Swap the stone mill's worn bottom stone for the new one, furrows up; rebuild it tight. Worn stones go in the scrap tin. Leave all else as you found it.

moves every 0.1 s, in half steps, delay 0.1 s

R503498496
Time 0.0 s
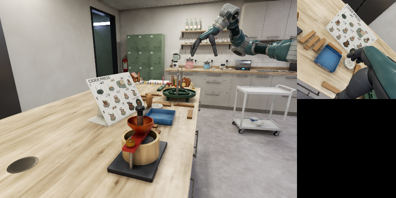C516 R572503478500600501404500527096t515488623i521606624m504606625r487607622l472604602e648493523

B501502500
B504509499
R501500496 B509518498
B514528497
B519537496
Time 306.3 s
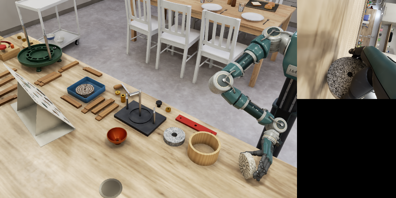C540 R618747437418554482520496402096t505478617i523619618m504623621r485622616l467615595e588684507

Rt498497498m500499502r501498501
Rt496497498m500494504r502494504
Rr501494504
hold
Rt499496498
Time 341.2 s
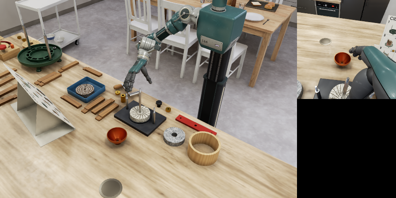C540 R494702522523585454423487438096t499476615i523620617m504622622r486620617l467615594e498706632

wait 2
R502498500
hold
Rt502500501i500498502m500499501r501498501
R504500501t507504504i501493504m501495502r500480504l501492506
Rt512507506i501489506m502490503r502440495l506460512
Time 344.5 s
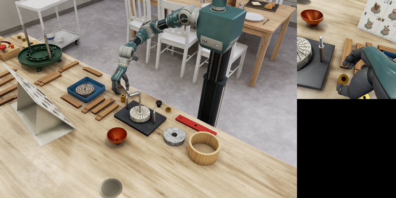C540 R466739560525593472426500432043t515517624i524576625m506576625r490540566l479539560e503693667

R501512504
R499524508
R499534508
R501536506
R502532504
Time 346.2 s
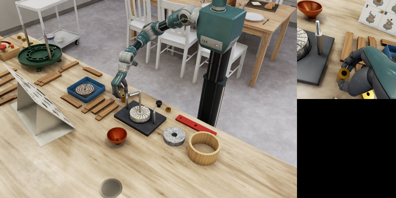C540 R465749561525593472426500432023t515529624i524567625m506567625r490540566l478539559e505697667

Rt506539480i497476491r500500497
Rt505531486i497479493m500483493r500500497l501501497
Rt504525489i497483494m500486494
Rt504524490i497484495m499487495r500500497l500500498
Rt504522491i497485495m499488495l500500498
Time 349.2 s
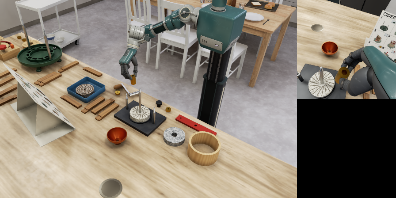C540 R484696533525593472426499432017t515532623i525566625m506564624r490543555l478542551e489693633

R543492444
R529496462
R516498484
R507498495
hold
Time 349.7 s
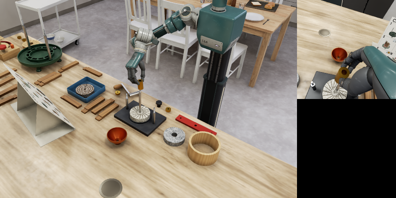C540 R492695522525593472426500432017t516532623i525566625m505563624r490543555l478542551e489695622

hold
R502498504499500508500
R503502508500500514500
R503510510502500514500
R503518508501500510500
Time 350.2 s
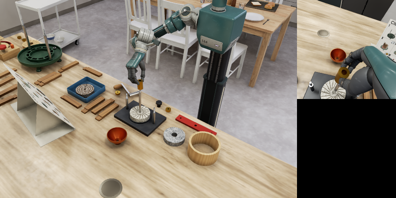C540 R492695523521594472426496432017t516532623i525566625m505563624r490543555l478542551e489695623

R502526504i496482493m500489495
R504532501
R502538500
R504548499t504527489
R504562499t503528488i497481493m500489495
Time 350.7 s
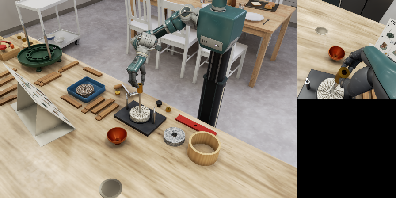C540 R491702524517595473427493432017t516532623i523566625m505563624r490543555l478542551e491698627

R504578499
R502586500
R502586500
R502578498
R504566498
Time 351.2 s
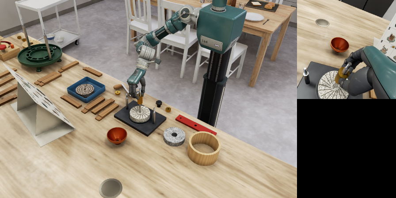C540 R491722524516595473427493432017t516532623i523566625m505563624r490543555l478542551e496704633

R504550499
R502536500
R502526500
R504516499
R504508498
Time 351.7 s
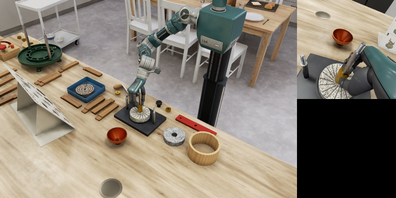C540 R491735524516595473427493432017t516532623i523566625m505562624r490543555l478542551e500708636

hold
R502498500t502528488
R502498500
Rt501521492i499486495m500492497
Rt501507498i500495499m500497499
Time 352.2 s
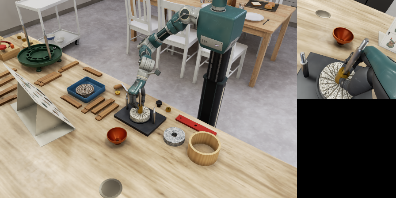C540 R491736524516595473427493432017t515532623i523566625m505563624r490543555l478542551e501708636

Rt501499500i500501500m500501500
Rt501499500i499502500
R502498500t501499500i499502500m500502500
Rt501499500i500502500m500503500
Rt501493500i500505500m500506500r500499501l500499501
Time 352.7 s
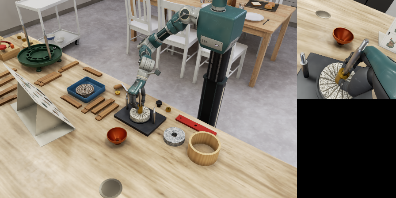C540 R491736524516595473427493432023t515528624i522568625m505564624r490543555l478542551e501708636

Rt500488500i501509500m501510501r500499502
Ri501507500m501509501r500498506l500499504
Rt500494500m501506501r500499504l501497505
Rr500498507l501498506
hold
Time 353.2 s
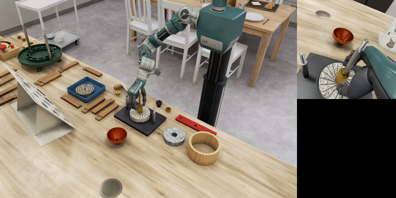C540 R491736524516595473427493432043t515517624i523576625m506575625r490541560l478540554e501708636

Rt500500501m500501500r500499505l500501503
Rr500500502l501500502
hold
hold
R504482499e490490501
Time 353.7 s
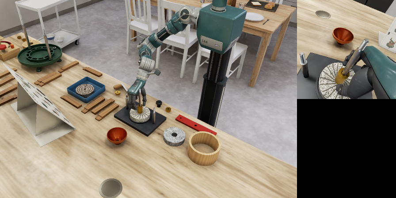C540 R491736524516595473427493432044t515517625i524576625m506576625r490540566l479539560e501708636

R504462499
R502436502
R504420501
R502408500
R504406499
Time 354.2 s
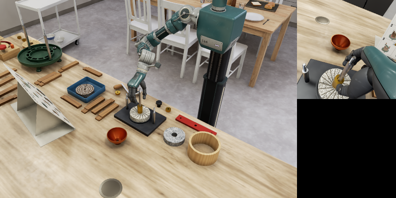C540 R491723524516595473427493432044t515517625i524576625m506576625r490540566l479539560e497705634

R504408499
R502416502
R502434500
R504454499
R504476499
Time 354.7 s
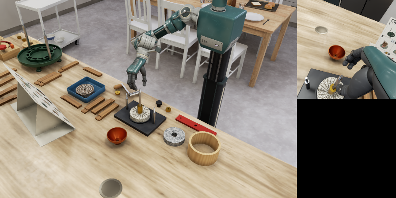C540 R491703524516595473427493432044t515517625i524576625m506576625r490540566l479539560e491698627

hold
hold
hold
Rt500494501i500509500m500504500r500500501
Rt499477499i500527496m500518499r499500512l500499505
Rt498461493i499540490m499535494r496523541l499506529
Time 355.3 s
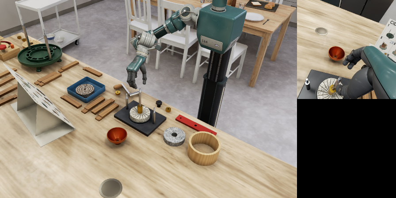C540 R491701524516595473427493432051t515514625i524581625m506579625r490540566l479539560e491698626

Rt499456484i498543483m498541488r494564546l494539545
Rt500468482i498528485m498535485r497587524l491580524
Ri498514490r499563502l491576499
Rt501494493m499510493r503528492l495546482
Rm500504497r502512494l500513488
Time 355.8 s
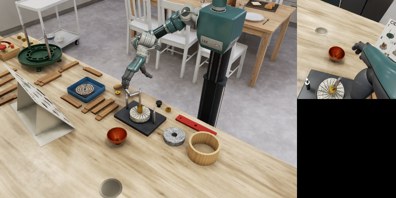C540 R491701524517595473427493432096t514465607i521629607m504628610r486621609l470615594e491698626

Rt494502503i502494506m500494507r500496506l497497503
Rt484508507m500494508
Rt485509507i502494507m500494508r499494507
Rt488508504i500493506m500493507r500495505
Ri500493506m500493507r500499503
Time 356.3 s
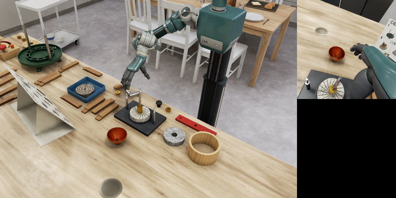C540 R491701524517595473427493432096t500474614i523624614m504624617r486620615l467615594e491698626

Ri500493505m500496505
Ri500498502m500502502
Ri500502499
hold
hold
R519498488500502500500t499498499r500501500
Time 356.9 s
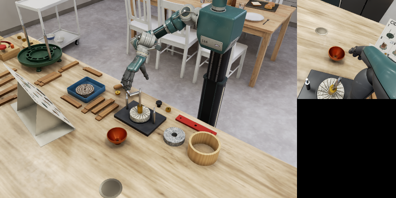C540 R491701524517595473427493432096t497477615i523619618m504622622r487619617l467615594e491698626

R537498473498504498500
R562500452496508499500
R579502437496512497500e524522420
R589510428493514495500e533526411
R589520428491516495500
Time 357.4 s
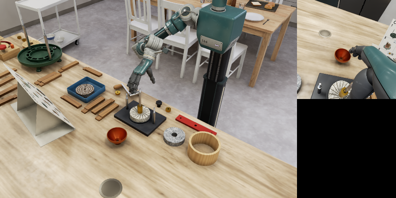C540 R502701515517594470423493436096t496479616i523620617m504622622r487620617l466615594e494701614

R588536432491518493500
R583548437491520493500
R577566442491518493500
R570578447489518495500
R562588452489518495500e562540484
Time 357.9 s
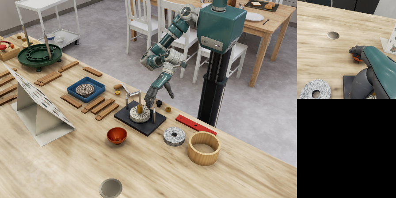C540 R523711497517590461414494449096t496478616i523620617m504622622r487620617l466615594e508711596

R559592454489518495500e559534488
R555592457491516495500
R551586461492514497500
R539566471494510499500
R528544480
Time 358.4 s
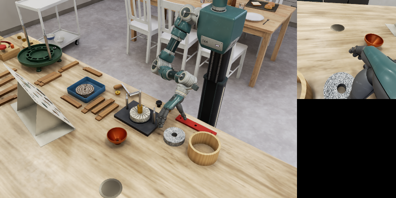C540 R537734485514586452407494463096t496477615i523620617m504622622r487620617l466615594e524720592

R513520490498502498500
hold
hold
hold
R499514504
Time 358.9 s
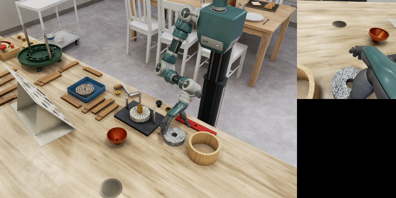C540 R540740483513585450406494465096t496477615i523620617m504622622r487620617l466615594e528722592

R495532509e494502513
R495546509e494504517
R497546504
R500538502
R502528502
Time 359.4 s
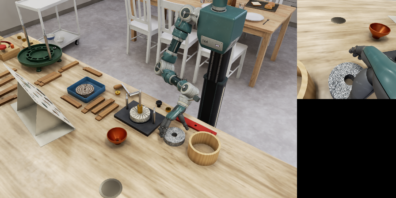C540 R539748484514585450407494465096t496477615i523620617m504622622r487620617l466615594e528723595

R504514501
hold
hold
Rt500505502m500491502r500493503
Rt502515506m500482504r501486505
Rt504523507m500481504r500482506
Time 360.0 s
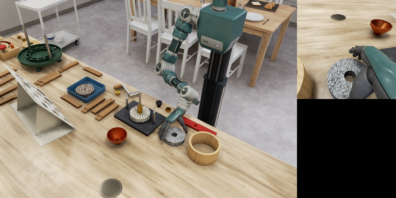C540 R539751484513585450407494465096t496477615i523620617m504620623r487619618l466615594e529723596

Rt505526507m500484502r500485504
R502500500t504532506m500493500r500487502
Rt501533505m500486501r500484503
Rt498532504m500485501r500480503
Rt497530503m501483501
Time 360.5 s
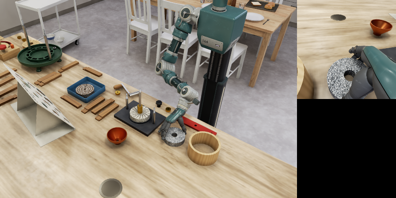C540 R539751484513585450407494465096t501492621i523620617m504609625r486607622l466615594e529723596

hold
Rt497531503
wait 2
R501480504
R495458507500498500500
R484426514500494500500e466486502
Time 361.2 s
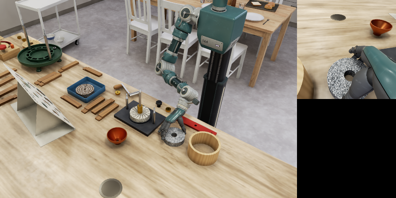C540 R539751484513586450407494465096t499491621i523620617m503609625r486607622l466615594e529723596

R473404526500492502500e450478506
R466394533500488502500e443474511
R464394533500486500500e445472511
R464396531500486500500e445468509
R464398531500486502500e445464509
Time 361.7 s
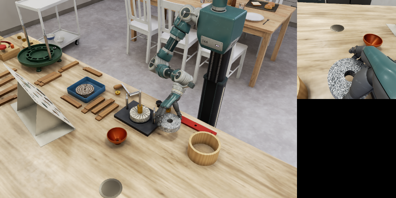C540 R531729490517585451409494458096t498491621i523620617m503609625r486607622l466615594e518719598

R462402535500484502500e443462513
R457406540500484502500e442460520
R448416547500484500500e440460532
R438428552500484500500e442458548
R431444559500484500500e446460566
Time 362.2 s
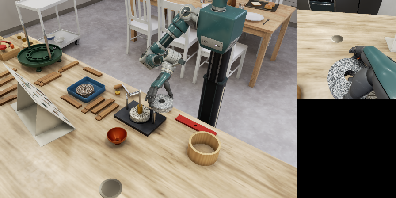C540 R520706499523585453416494446096t498491621i523620617m503609625r486607622l466615594e504709603

R426458564500486502500e452462581
R424474566500488502500e461466590
R428486564500490500500e469468591
R444494550502492500500e482474575
R462496533e489480552
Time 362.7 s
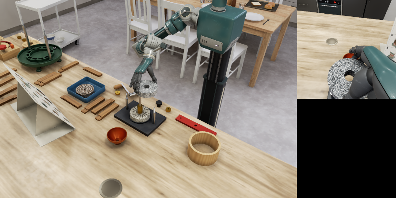C540 R501697515529585456423494437096t498491621i523620617m503609625r486607622l466615594e493700623

R484496514e493488527
R497498504500500502500
hold
hold
R499504506498500498500
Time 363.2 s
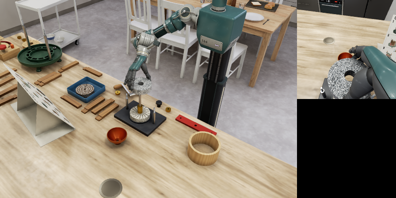C540 R496697520529585457424494435096t498491621i523620617m503609625r486607622l466615594e491698630

R495516509496500497500
R495540509
R499560504
R504568499
R504566499
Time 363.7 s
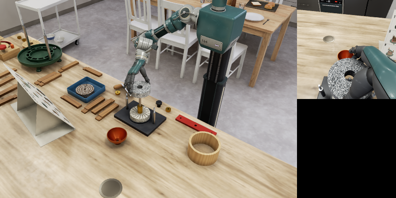C540 R494705521531584455424494435096t498491621i523620617m503609625r486607622l466615594e494700635

R504560499
R504554501
R504544501
R502534502
R502516502
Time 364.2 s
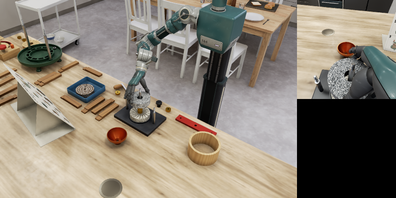C540 R494721521531584456424494435096t498491621i523620617m503609625r486607622l466615594e499706639

R502502502
hold
hold
R502496500500500500500
hold
R504502503
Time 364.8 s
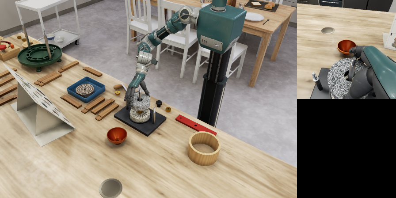C540 R494724521531584456424494435096t498491621i523620617m503609625r486607622l466615594e500706639

R505510507
R505516507
R502518504
R504522499
R502526500
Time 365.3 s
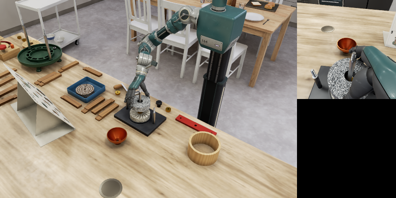C540 R494728522531584455424494435096t498491621i523620617m503609625r486607622l466615594e501707641

R502528500
R502526502
R504524501
R504522501
R502516500
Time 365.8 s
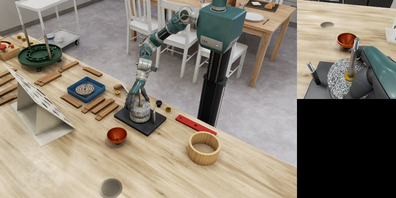C540 R494736522531584456424494435096t498491621i523620617m503609625r486607622l466615594e504709642

R502512500
R502506502
hold
R502496502
hold
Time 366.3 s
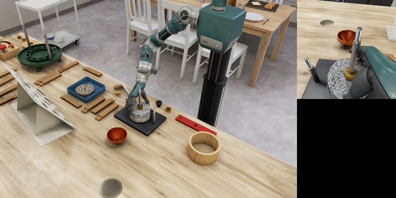C540 R495739521531584456424494435096t498491621i523620617m503609625r486607622l466615594e505710642

Rt499505501m500510498r499505499
Rt502485495m500516495r498518492
Rt505486496m500520493r497519491
Rt506486496m500513495r498517490
R504504499500500500500t500492496m500501500r501502499
R504504499t497496497m501495503r502495503
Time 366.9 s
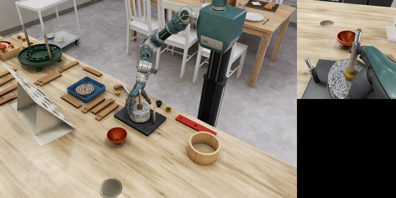C540 R494739521531584456424494435096t503478617i523620617m503629618r483627612l466615594e505710642

Rt496498498m501494503r503492505
Rm501496502
hold
Rt499500500
hold
hold
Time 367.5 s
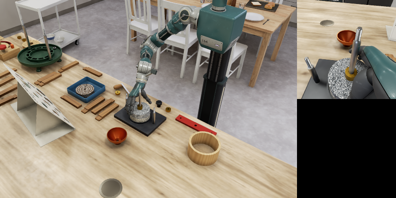C540 R495739521531584455424494435096t498475615i523620617m504622622r486620617l466615594e505711642

R502480502
R502458502
R502428500
R504412499e466472490
R504400499e462466487
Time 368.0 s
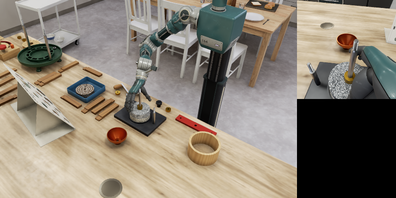C540 R494732522531584455424494435096t498477616i523620617m504622622r486620617l466615594e503709641

R504400501
R504400501
R502406502
R502424500
R504448499
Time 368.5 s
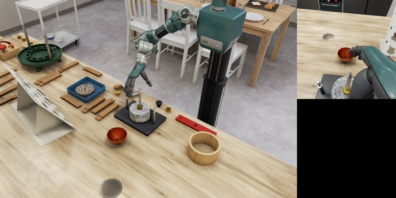C540 R494707521531584455424493436096t498477615i523620617m504622622r486620617l466615594e494701636

R504474499
R504490499
hold
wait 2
Rt502500500i500498501m500499500r500498501
Rt507503503i500494504m501495502r500476505l502492506
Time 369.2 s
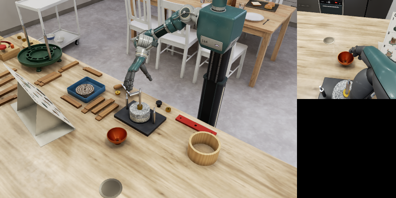C540 R494700521531584455424494435096t498476615i523620617m504622622r486620617l466615594e492699634

Rt513508506i501489506m502490503r502437492l506461513
Rt514511507i501488506m502487503r504426461l511431494
Rt511509505m501490502r504448449l510435463
Rl506464454
Rt502502501m500498500l501492469
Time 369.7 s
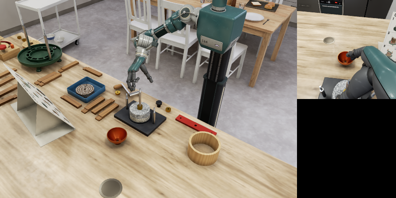C540 R495700521531584455424494435096t514487623i524607624m506608626r490540578l478541579e492699634

Rl500500490
R506500499t500507502i500497501m500497500r500501495l501500497
R521504491502498504500t500512501i500492501m500491500
R542512480503496506500t500511501i500489501m500488500
R568520465504494512500t500511500i500488500m500489500
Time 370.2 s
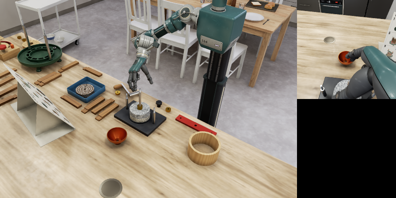C540 R497701520530585456425493435089t515496625i524600626m506601626r490540567l479539560e493699633

R589528454504492516500t500511500i500489500m500488500
R604532446505488520500t500512500i500489500m500488500
R606534446507486521500t500512500i500488500m500488500
R606534446505484526500t500511500i500489500m500488500
R606534446506482528500t500510500i500489500m500488500e534518421
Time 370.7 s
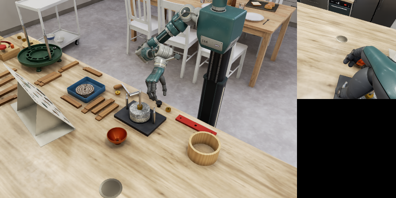C540 R519709508521590463433485427054t515513625i524581626m506582626r490540567l479539560e499707616

R608534446504482528500t500509499i500495500m500495499r500500499l500500499e536514423
R606534446502482528500t500498500m500498500l500501500e543514424
R606536446500480528500t500501500i500498500m500498500l500500501e547516427
R606536448499480526500t501513497i499491498m500491498r500500499l500500499e551512429
R606536448499480526500t500502500i500498500m500498500r499500500l500499500e554508433
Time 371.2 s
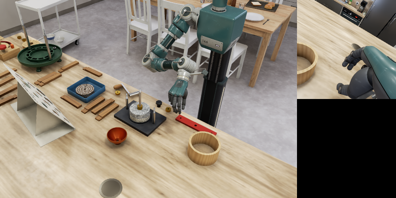C540 R545718494503594467451473417038t515520624i524573626m506573625r490540566l479539560e509712596

R606536448497482525500e558504434
R604536448497484521500r500500501l500500501e559502440
R597532453496486519500
R574524464498488512500
R549516475499492508500
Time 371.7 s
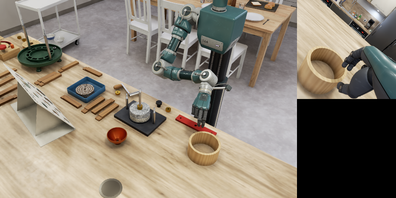C540 R570727481490593465470463412035t515521624i524572626m506572625r490540566l479539560e524713579

R523508489
R510502497
R502500502
hold
R502502504
R509516505
